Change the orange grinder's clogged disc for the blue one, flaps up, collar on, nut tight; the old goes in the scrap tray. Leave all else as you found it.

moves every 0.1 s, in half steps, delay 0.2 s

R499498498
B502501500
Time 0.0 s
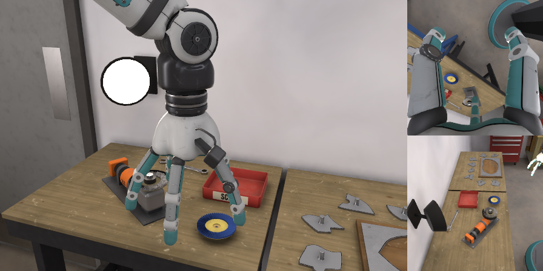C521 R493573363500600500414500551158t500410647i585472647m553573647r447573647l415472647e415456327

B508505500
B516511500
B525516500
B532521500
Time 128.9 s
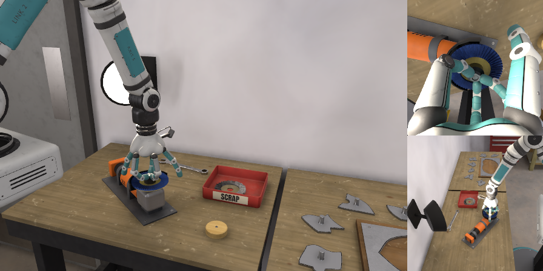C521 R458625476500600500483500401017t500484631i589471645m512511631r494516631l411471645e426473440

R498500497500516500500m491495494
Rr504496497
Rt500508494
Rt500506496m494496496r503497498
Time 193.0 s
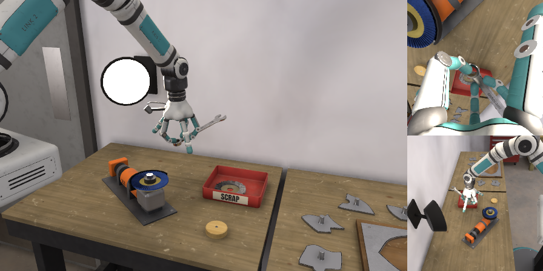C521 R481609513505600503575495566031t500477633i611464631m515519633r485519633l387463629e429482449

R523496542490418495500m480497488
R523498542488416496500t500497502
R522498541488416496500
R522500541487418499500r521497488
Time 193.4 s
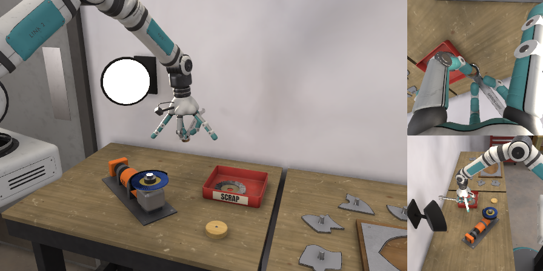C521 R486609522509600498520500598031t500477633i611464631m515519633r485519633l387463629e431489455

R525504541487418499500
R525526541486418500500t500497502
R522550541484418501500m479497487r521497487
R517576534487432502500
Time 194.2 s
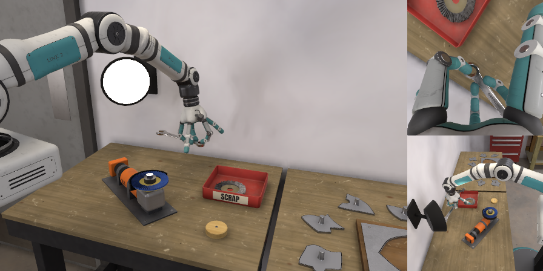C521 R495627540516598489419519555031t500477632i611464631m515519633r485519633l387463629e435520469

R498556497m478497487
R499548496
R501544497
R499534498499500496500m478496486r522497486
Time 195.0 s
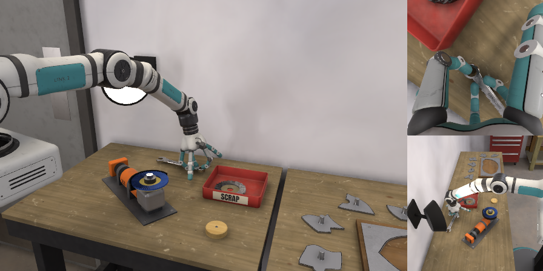C521 R496652541521597487417524550031t500477632i611464631m515519633r485519633l387463629e435541472

Rt500501499m477497486
Rt500502498
hold
hold
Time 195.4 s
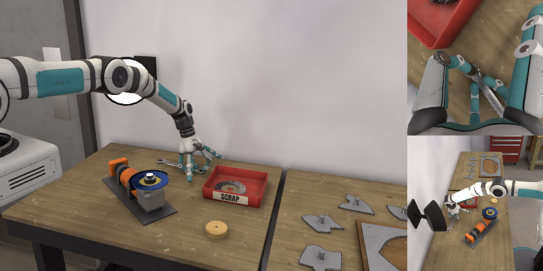C521 R496654541527595484419532549033t500475634i611464631m514519632r486519632l387463629e433545473

Rt500501500r523497486
Rm476497486
R501496494r524497486
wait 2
Rt500499500
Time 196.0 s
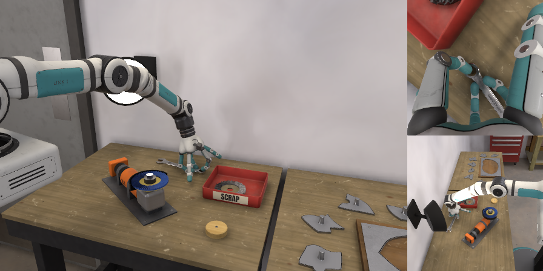C521 R496654540527595484419531549031t500477633i611464631m514519632r486519632l387463629e434545473

Rt500496500m478501487r522501487
Rt500492500m480504488r519504488
Rt500490503m482508492r518508492
Rt500490506m483509497r517509497
Rm484508499r516508499
Rm485508499r516508499
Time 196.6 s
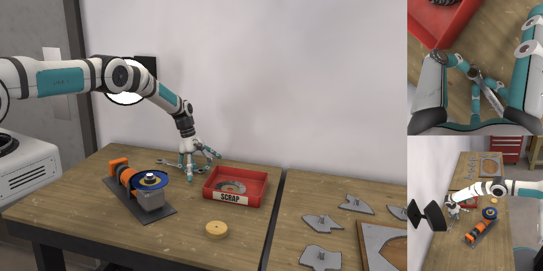C521 R496654540527595484419531549042t500470633i611464631m514524632r485524632l387463629e434545473

Rm485507499r515507499
Rm486508499r513506499
Rm486508499r511506500
Rm487508500r510506501
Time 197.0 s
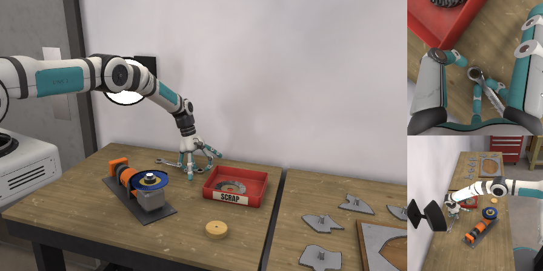C521 R496653540527595484419531550052t500463639i611464631m515529635r486530635l387463629e434544473

Rm488508500r509506501
Rm489508501r508506501
Rm490508501r506506501
Rm492508501r505507501
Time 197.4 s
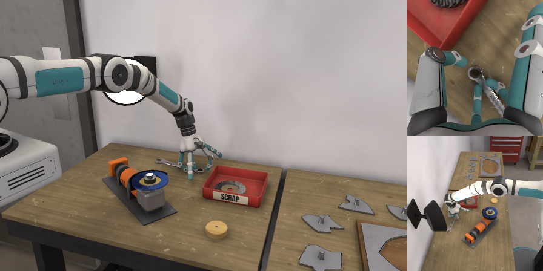C521 R496652540527595484419531549053t500463639i612464631m515530637r486530637l387463629e434544473

Rm493509501r504507502
R496510498m494509501r503507502
Rm495508502r502506502
Rm496507502r501505502
R495506496m497507502r500505502
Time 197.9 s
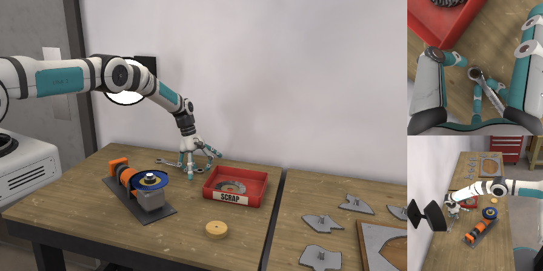C521 R496652540526595484419531549056t500463639i612464631m515532638r485532638l387463629e434544473

R495502496m498507502r499505502
R496502498m499506502r499505502
R498500497m501506501r498504501
Rm502505501r498503501
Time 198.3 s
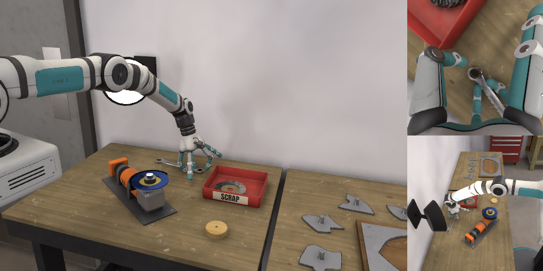C521 R496652540527595484419531549057t500463639i612464631m515533639r484533639l387463629e434543473

Rm503504501r497502501
Rm503503501r497501501
R498502497m504502501r497501501
Rm504501501r498502501
Rm505501501r498501501
Rm505500501r497501501
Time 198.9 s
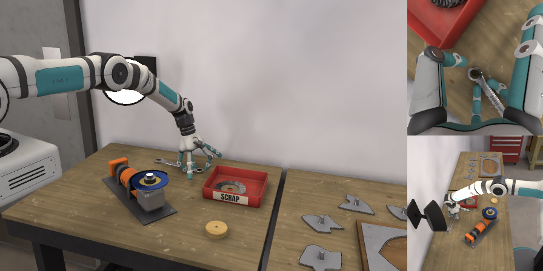C521 R496652540527595484419531549060t500463639i612464631m517534639r482533639l387463629e434543473

Rm505500501r497500500
Rm505499501r496500500
R499490496m505498501r496499500
R499474496m505498501r496499501
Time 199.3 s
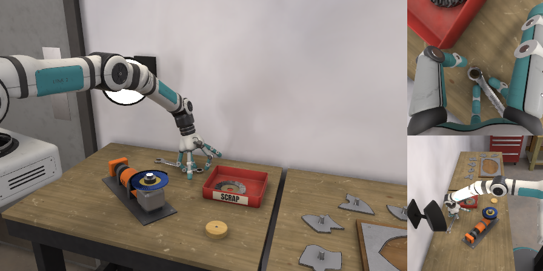C521 R496652540527595484419531550060t500463639i612464631m520533639r480532639l387463629e434543473

R497450492502500503500t500499501m501499501r499499501
R493432486507500510500m498500500
R489412479511500517500r501499500
R484394472514500522500
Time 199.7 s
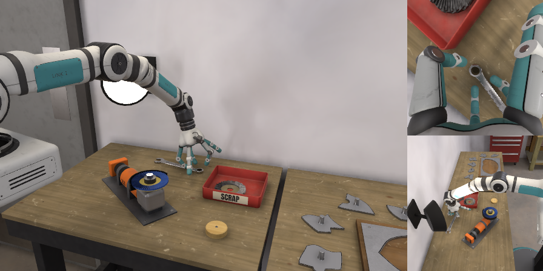C521 R495645540525596485418529550062t500463639i612464631m525531640r476531640l387463629e434536473

R485386469515500526500
R486392471514500525500r501500500
R489416479510500520500
R491442487507500514500
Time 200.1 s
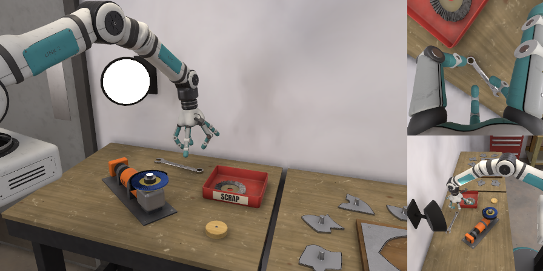C521 R492622534509599495415510552061t500462640i612464631m523531640r477531640l387463629e435511466

R496468491504500509500
hold
hold
hold
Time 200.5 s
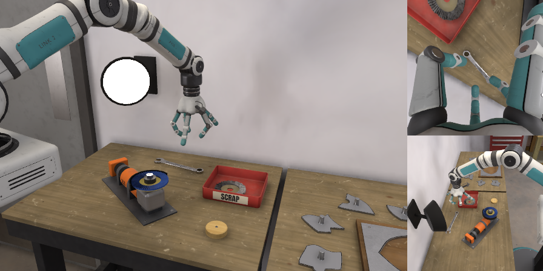C521 R490611532500600500414500552061t500462640i612464631m523531640r478531640l387463629e436500460

hold
hold
hold
hold
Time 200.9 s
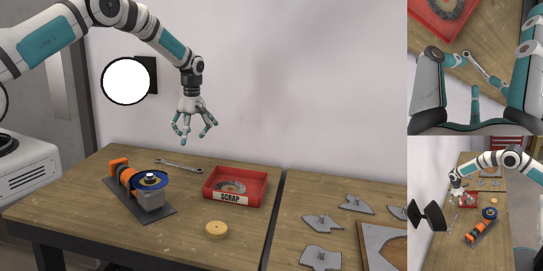C521 R490611532500600500415500552061t500462640i612464631m523531640r478531640l387463629e436500460

hold
hold
hold
hold
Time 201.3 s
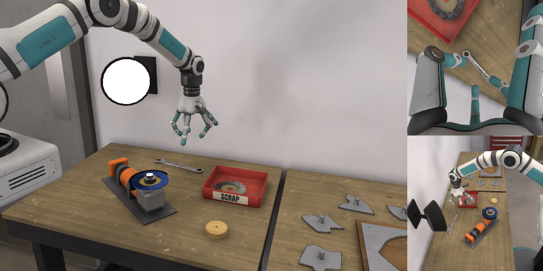C521 R490611532500600500415500552061t500462640i612464631m523531640r478531640l387463629e436500460

done
